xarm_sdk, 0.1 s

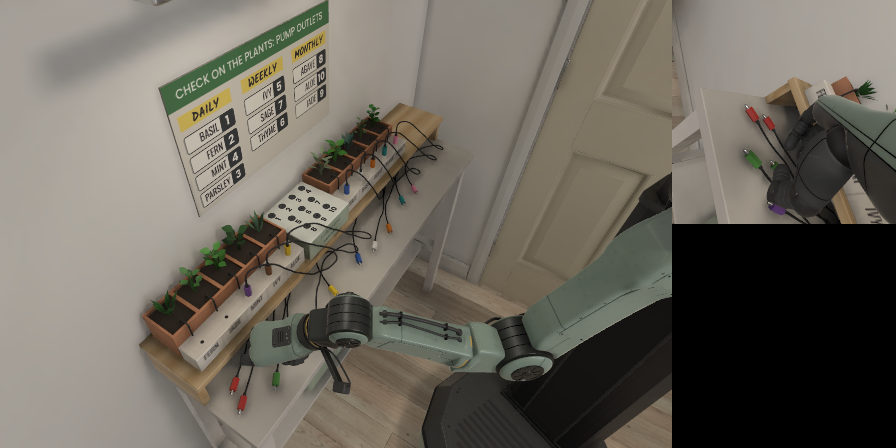R 601 -364 54, -8 -30 -95, 87 -48 8, 12, tips 22 34 129, 23 79 131, 8 52 90, -14 48 80. Base. Camera 733 48 884, -39 -57 -72, -83 56 0
arm.set_servo_cartesian([600.9, -363.7, 54.3, 175.0, 17.3, 59.6])
arm.set_gripper_position(88)
arm.move_thumb(22.4, 34.4, 128.5)
arm.move_index(23.1, 78.6, 130.7)
arm.move_middle(8.2, 52.1, 89.5)
arm.move_ring(-13.7, 48.2, 79.6)
base.move(0.0, 0.0, 0.0)

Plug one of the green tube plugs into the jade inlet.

arm.set_servo_cartesian([601.8, -358.0, 33.1, 177.7, 7.6, 57.1])
arm.move_thumb(22.6, 33.8, 128.6)
arm.move_index(23.8, 79.0, 130.6)
arm.move_ring(-13.7, 48.2, 79.7)
